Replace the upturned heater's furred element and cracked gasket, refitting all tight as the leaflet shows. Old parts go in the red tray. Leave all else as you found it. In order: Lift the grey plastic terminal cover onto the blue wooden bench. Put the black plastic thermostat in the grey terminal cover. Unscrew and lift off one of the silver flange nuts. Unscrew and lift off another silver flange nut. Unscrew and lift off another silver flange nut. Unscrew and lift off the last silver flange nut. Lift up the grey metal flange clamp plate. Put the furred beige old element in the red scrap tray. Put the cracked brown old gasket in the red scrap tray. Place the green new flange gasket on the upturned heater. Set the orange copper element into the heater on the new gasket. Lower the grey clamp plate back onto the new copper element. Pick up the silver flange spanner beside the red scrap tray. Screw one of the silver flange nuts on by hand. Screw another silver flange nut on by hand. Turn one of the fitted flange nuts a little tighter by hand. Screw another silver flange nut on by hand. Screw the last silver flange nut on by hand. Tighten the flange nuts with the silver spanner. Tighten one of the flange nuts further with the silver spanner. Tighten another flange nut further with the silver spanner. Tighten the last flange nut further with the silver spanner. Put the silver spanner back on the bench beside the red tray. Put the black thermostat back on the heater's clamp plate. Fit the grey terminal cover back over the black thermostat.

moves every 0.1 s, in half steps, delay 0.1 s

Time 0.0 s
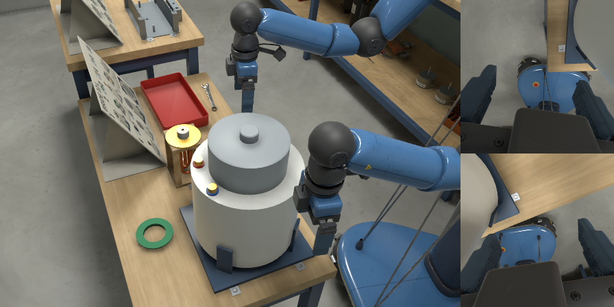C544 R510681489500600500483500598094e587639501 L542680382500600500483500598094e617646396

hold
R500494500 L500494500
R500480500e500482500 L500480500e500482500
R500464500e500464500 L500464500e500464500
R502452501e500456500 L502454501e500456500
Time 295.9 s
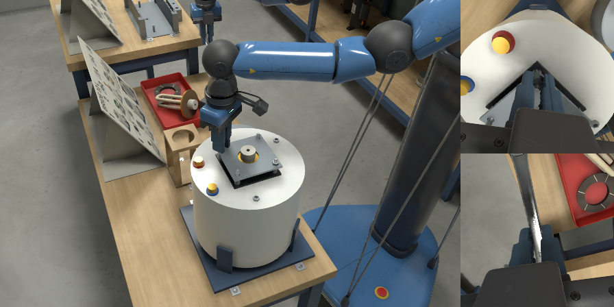C544 R481694587501600500403501475013e549627546 L496675436500600500560500580012e576607433

L504500498500562498500
L504500496500522500500
hold
hold
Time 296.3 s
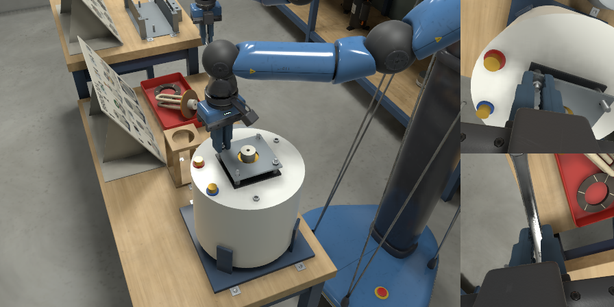C544 R481694587501600500403501475013e549627546 L496675436500600500586500552012e576607433

L504500496500514500500
L504500496500528500500
L504500496500532500500
L504500496498534500500
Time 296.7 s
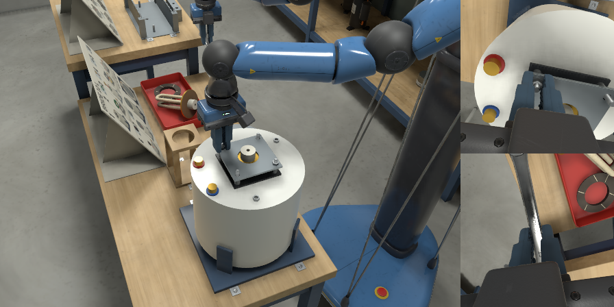C544 R481694587501600500403501475013e549627546 L496675436500600501592500539012e576607433

L502500496498534500500
L502500496500534500500
L502500496500534500500
L502500496498534500500
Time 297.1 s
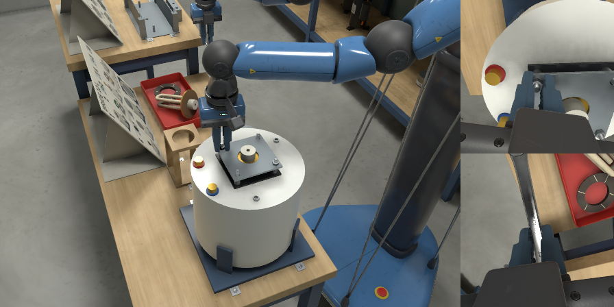C544 R481694587500600500403501475013e549627546 L496675436500600501599500514012e576607433

L502500496498534500500
L502500496500534500500
L502500496500534500500
L502500496500532500500
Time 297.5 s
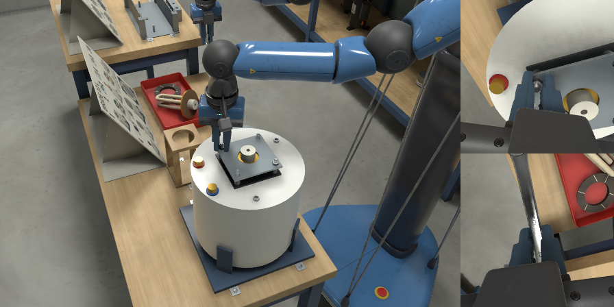C544 R481694587500600500403501475013e549627546 L497675436500600500599500489012e576607433

L502500496500524500500
L502500496498516500500
L502500496498514500500
L502500496500514500500
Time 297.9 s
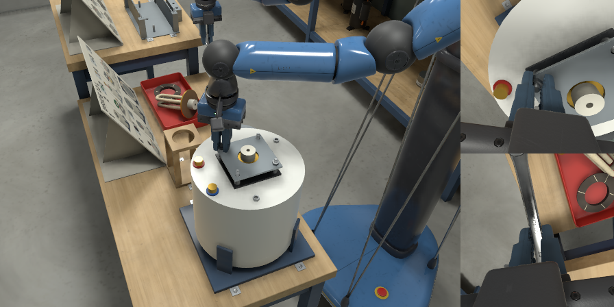C544 R481694587501600500403501475013e549627546 L497675436500600500596500473012e576607433

L502500496500512500500
L502500496500512500500
L502500496500512500500
L502500496500512500500
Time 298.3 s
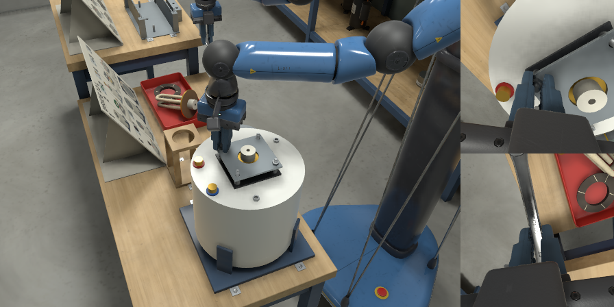C544 R481694587500600500403501475013e549627546 L497675436500600501593500465012e576607433

L502500496500514500500
L502500496498514500500
L502500496498514500500
L502500496500514500500
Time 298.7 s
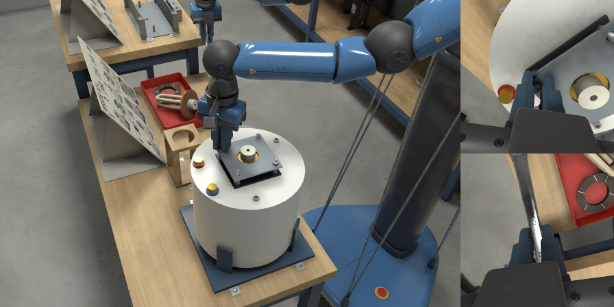C544 R481694587500600500403501475013e549627546 L497675436500600500590500456012e576607433

L502500496500522500500
L502500496500530500500
L502500496500526500500
L502500498500494500500
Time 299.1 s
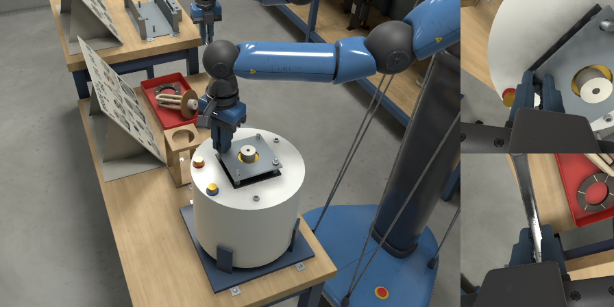C544 R481694587500600500403501475013e549627546 L497675436500600501582500443012e576607433

hold
hold
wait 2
L502500498500498500510
L502500498500498500509
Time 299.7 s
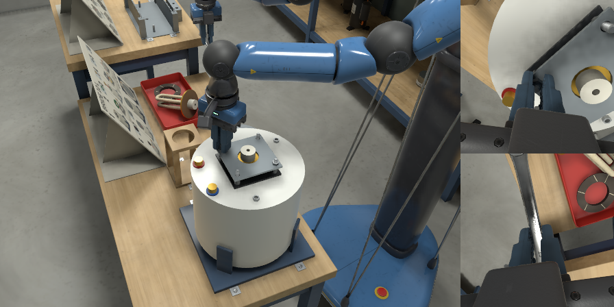C544 R481694587501600500403501475013e549627546 L497675436500600501584501446012e577607433

hold
hold
L500494500
L504476500500496500500
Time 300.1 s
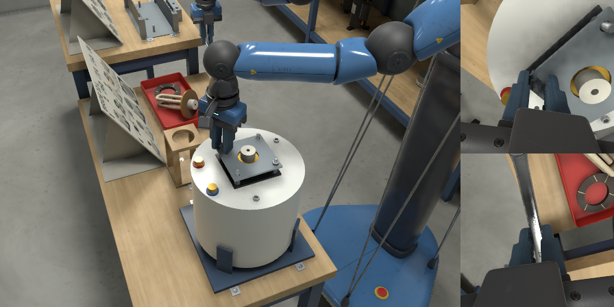C544 R481694587500600500403501475013e549627546 L497675436500600501585501447021e577607433

L510460498500484500500
L520462492500446500500
L528470487500410498500
L538480485500396498500
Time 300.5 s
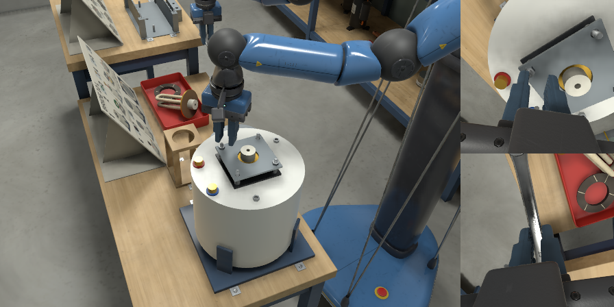C544 R481694587501600500403501475013e549627546 L500667435499600500597501474021e580611433

L544486483500394500500
L542494483500394500500
L540498483500394498500
L540500483500394498500
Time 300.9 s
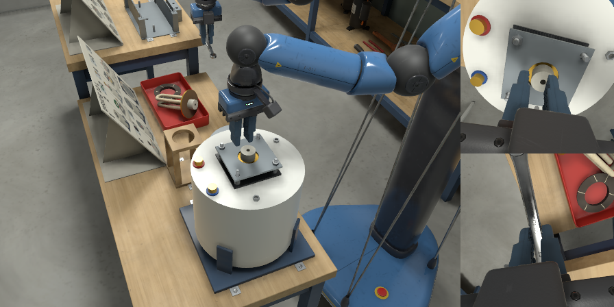C544 R481693587500600500403501475013e549627546 L509665431499600500585501553021e587618431

L540500483500394498500
L538502485500394498500
L538504485500394500500
L542510483500394500500
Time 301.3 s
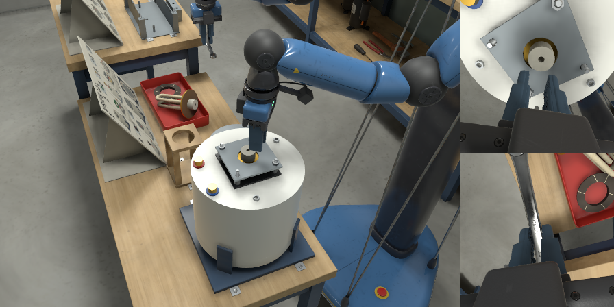C544 R481694587500600500403501475013e549627546 L517665428500600500519500598021e595623430

L544516483500396500500
L536522485500406500500
L526526489500422500500
L514532494500456500500
